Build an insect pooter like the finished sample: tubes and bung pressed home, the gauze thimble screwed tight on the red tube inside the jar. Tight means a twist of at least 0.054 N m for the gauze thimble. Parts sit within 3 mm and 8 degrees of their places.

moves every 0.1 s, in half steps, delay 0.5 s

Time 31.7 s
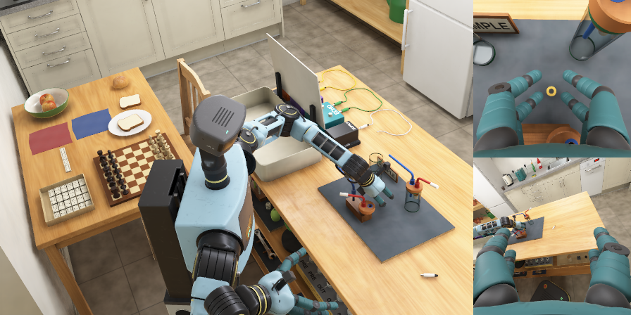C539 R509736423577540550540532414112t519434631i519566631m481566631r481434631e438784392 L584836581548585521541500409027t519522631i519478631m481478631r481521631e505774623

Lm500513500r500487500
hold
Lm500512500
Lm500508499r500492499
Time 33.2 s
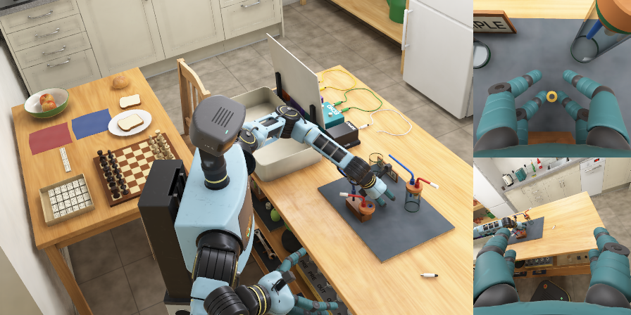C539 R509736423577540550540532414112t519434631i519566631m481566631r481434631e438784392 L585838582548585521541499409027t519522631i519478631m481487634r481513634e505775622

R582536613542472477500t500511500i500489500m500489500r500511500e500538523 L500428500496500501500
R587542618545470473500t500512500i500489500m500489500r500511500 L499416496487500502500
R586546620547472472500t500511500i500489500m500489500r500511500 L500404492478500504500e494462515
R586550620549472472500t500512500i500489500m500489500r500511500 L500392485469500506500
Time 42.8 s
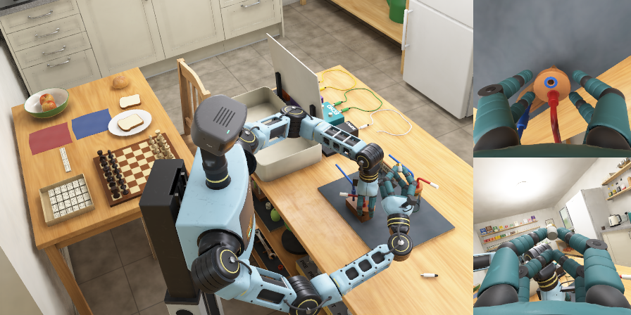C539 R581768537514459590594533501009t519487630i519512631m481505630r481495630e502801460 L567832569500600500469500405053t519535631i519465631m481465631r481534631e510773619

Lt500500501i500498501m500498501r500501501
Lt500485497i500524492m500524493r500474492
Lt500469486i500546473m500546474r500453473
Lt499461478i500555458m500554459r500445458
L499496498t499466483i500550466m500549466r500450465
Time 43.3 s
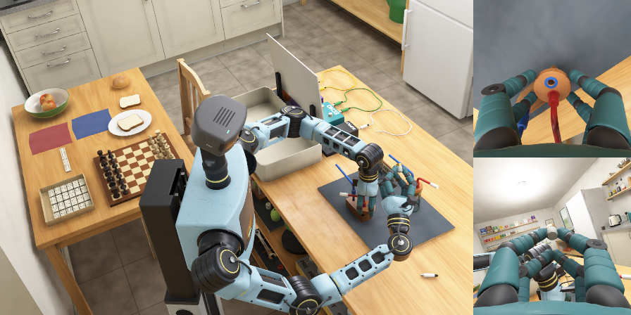C539 R581768537514459590594533501009t519487630i519512631m481505630r481495630e502801460 L567832569500600500469500405036t519527630i519474630m481474630r481527630e510773619

L499490498t499471487i500546471m500546471r500455471
L499480498499498498500t499474489i500543475m500543475r500458475
L499462498498490499500t499476490i500541477m500541477r500460478
L501446498496478501500t499477491i500540479m500539479r500461479
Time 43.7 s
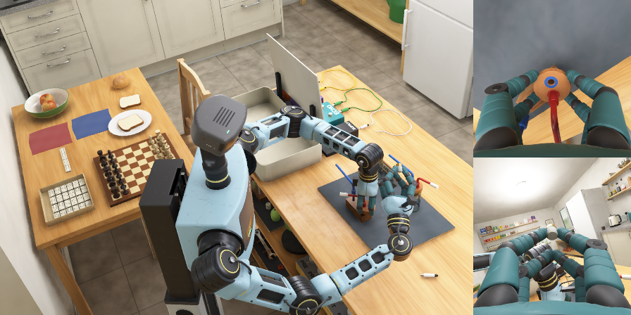C539 R581768537514459590594533501009t519487630i519512631m481505630r481495630e502801460 L567832569500600500469500405033t520525630i519475631m481475631r481525631e510773619

L502434499493454504500i500539480m500538480r500462480
L504426499490430507500t499478492r500462481
L506422502486408513500i500538481
L508420502485396517500r500463481
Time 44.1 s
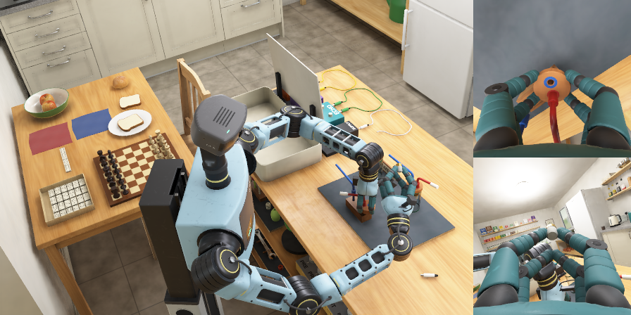C539 R581768538514459590594533501009t519487630i519512631m481505630r481495630e502801460 L567829569500600500471500404033t520524629i519475631m481475631r481525630e510772620

L512418503484390520500
L514418502483388522500
L516416502484388527500
L516416502483388531500m501537481
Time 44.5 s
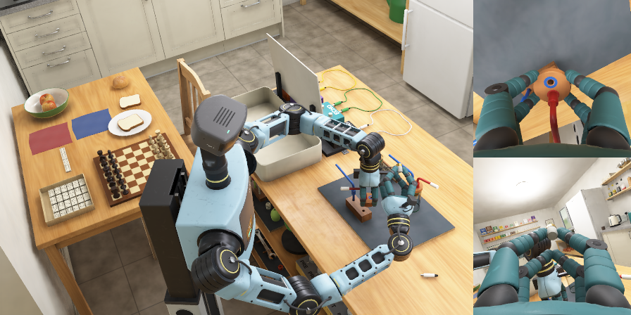C539 R581768537514459590594533501009t519487630i519512631m481505630r481495630e502801460 L568818569497600494506494400033t520524629i519475631m481475631r481525631e510769620

L516416502482388534500
L518416501483390537500
L518416501484392541500
L519416499482394547500
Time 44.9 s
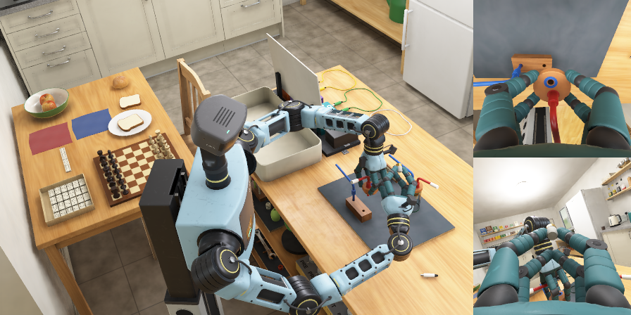C539 R581768537514459590594533501009t519487630i519512631m481505630r481495630e502801460 L571806569494598482559489420033t520524629i519475631m481475631r481525630e511767620

L519418499481396551500
L518418497480398555500
L518420497481402559500
L518422495480404563500
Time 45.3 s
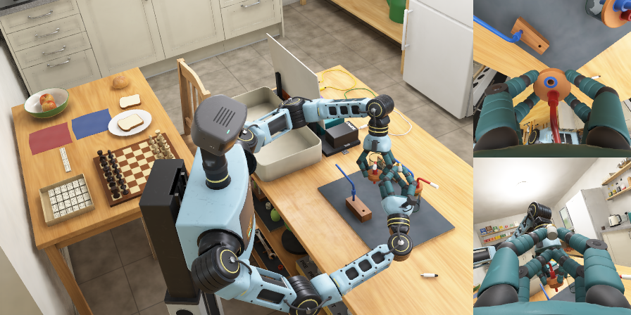C539 R581768537514459590594533501009t519487630i519512631m481505630r481495630e502801460 L574791569491594467597500474033t520524629i519475631m481475631r481525630e514764619

L518424495481408567500
L517426492480410571500
L515430490478414577500
L514434487479418581500
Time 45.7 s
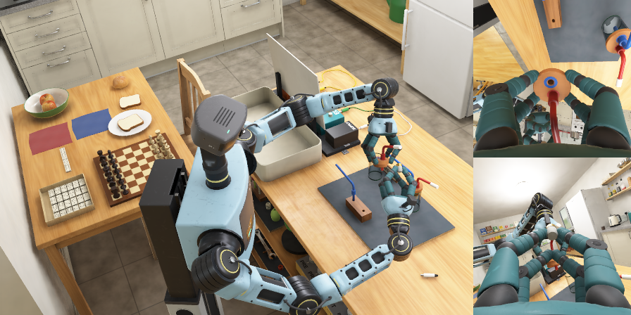C539 R581768537514459590594534500009t519487630i519512631m481505630r481495630e502801460 L578776569488585449586535538033t520524629i519475631m481475631r481525630e517760616

L513438483478424585500
L512444479477428587500
L510458472478434592500
L505470466479440590500t498479492i501538481m501537480r501463481
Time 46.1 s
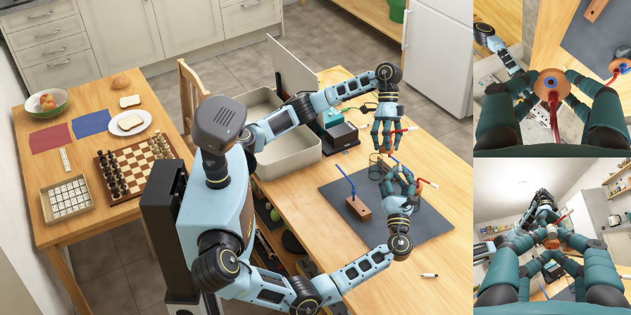C539 R581768537514459590594534500009t519487630i519512631m481505630r481495630e502801460 L581765568488575435543563564033t520524629i519475631m481475631r481525630e520756613

L500486456479452579500i501538481m501537480r501463481
L495500451484466562500i501538481m501537480r501463481
L492508454489480540500t499477492i501539479m501539479r501462480e494516507
L492510462494490521500t499476491i501540478m501540478r501461479
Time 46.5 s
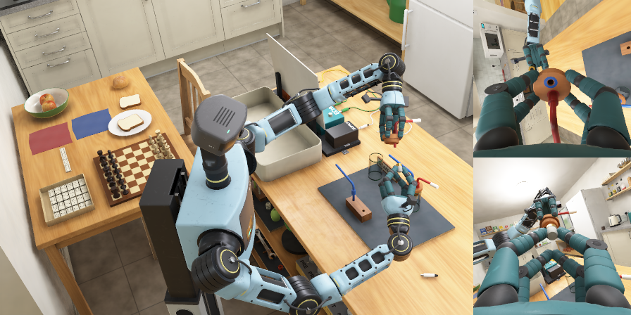C539 R581768537514459590594534501009t519487630i519512631m481505630r481495630e502801460 L584754565487559420478577560033t520524629i519475631m481475631r481525630e522755611

L493506475i501541478m501540477r501460479
L494504486499498502500i501540479m501540478r501460479
Li501540479m501540478r501461479
Li501540479m501540478r501461479
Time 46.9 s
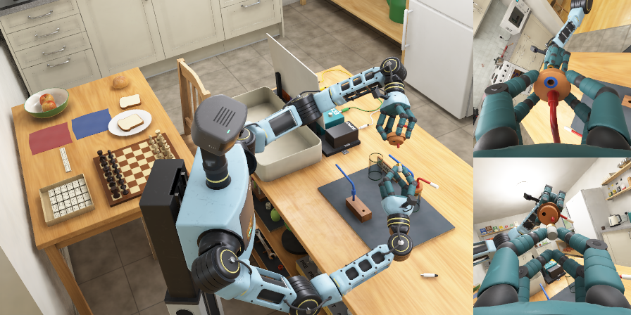C539 R581768537514459590594533501009t519487630i519512631m481505630r481495630e502801460 L584752558487544411433562541034t519525629i519475631m481475631r481525630e521758612

Li501540479m501539478r501461479
Li501540479m501539478r501461479
L495500495i501539479m501539478r501461479
L494504486i501540479m501539478r501461479
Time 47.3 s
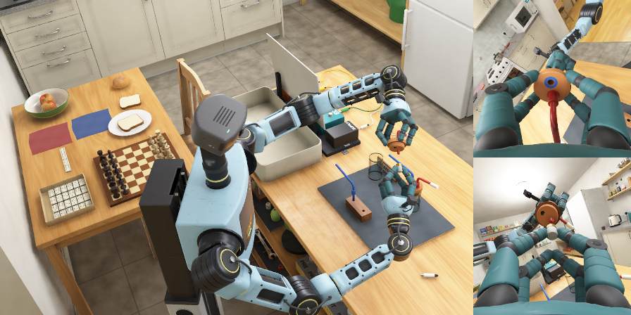C539 R581768537514459590594533501009t519487630i519512631m481505630r481495630e502801460 L584753554487541410428558537034t519525630i519475631m481475631r481525631e520758613

L493508473i501540479m501539478r501461479
L490514462501498498500i501540479m501539478r501461479
L491514460t499477492i501540479m501539478r501461479
L490512468i501540479m501539478r501461479
L494508477i501540479m501539478r501461479
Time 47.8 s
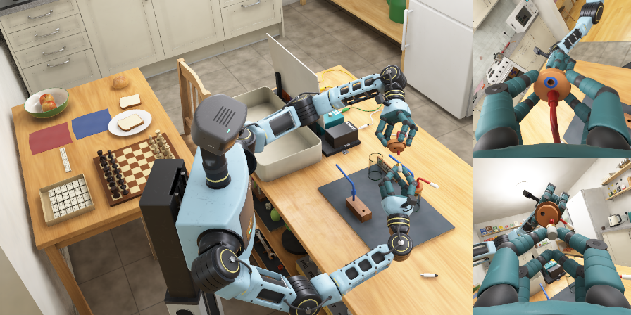C539 R581768537514459590594533501009t519487630i519512631m481505630r481495630e502801460 L584754553487541410428558537034t519525630i519475631m481475631r481525630e520759613

L496506486i501539479m501539478r501461479
L496502491i501539479m501539478r501461479
Li501540479m501539479r501461480
Li502539479m501539478r502461479
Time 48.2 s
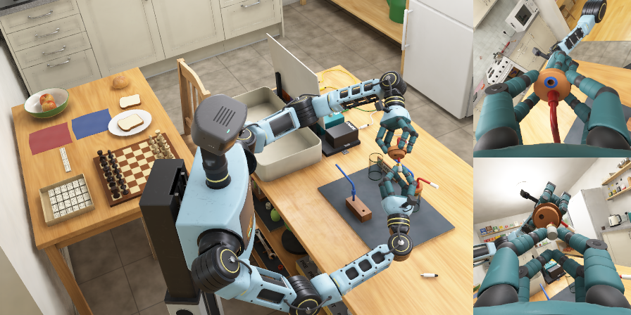C539 R581768537514459590594533501009t519487630i519512631m481505630r481495630e502801460 L583756548488542410428558537034t519525630i519475631m481475631r481525631e519760613

Li502539479m502539478r502461479
Li502539480m502539479r502461480
Li502539479m502539478r502461479
L497500497i502539479m502539478r502461479
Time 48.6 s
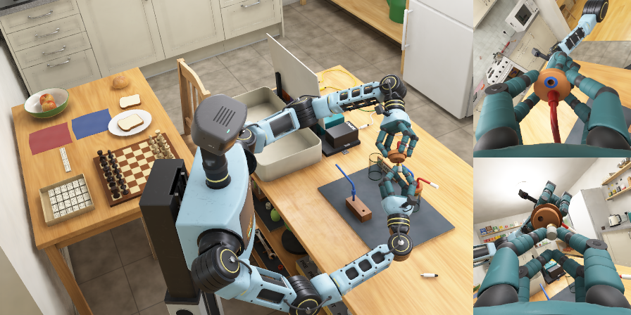C539 R581768537514459590594534500009t519487630i519512631m481505630r481495630e502801460 L583757546488542410428559537034t519525630i519475630m481475630r481525630e519761613

L495500495i502539479m502539478r502461479
Li502539479m502539478r502461479
Li502539479m502539478r502461479
Li502540479m502539478r502461479
L497500495i502540479m502539478r502461479
Li502539479m502539478r502461479
Li502539479m502539478r502461479
Li502540479m502539478r502461479
R496496499501494511500 L495500496499506487500i502540479m502539478r502461479
R492494500505484533500 L493500496495516465500i502540479m502539478r502461479
R486490498510472561500 L492502498491530435500i502540479m502539478r502461479
R482488497514458589500 L490506499489544407500i502539479m502539478r502461479
R481484495516450611500 L490508499486554388500i502540479m502539478r502461479
R483480493518444619500 L492510500485558377500i502539479m502539478r502461479
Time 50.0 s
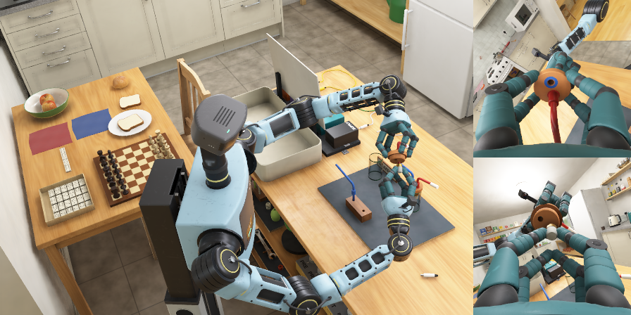C539 R581768537514459590594535501009t519487630i519512631m481505630r481495630e502801460 L583757546488542410429560537034t519525630i519475630m481476630r481525630e519761613

R488478492519444624500 L496512501484560373500i502539479m502539478r502461479
R490476491519444624500 L498512501484560373500i502539479m502539478r502461479
R494476492519444624500 L499512502482560372500i502539479m502539478r502461479
R498476491519442624500 L502510501483560370500i502539479m502539478r502461479
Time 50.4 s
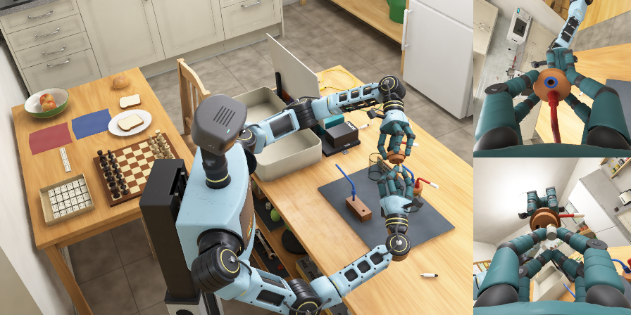C539 R579767537514459590567571522009t518487630i519512631m481505630r481495630e502802456 L582758546488542410472586543034t519525630i519475630m481476630r481525630e519763613

R503478490521442624500 L504510499485558371500i502539479m502539478r502461479
R507480490521442623500 L507508498485558371500i502539479m502539478r502461479
R511482491519444622500 L507506496484558373500i502539479m502539478r502461479
R513486491519444624500 L509504496484558373500i502539479m502539478r502461479
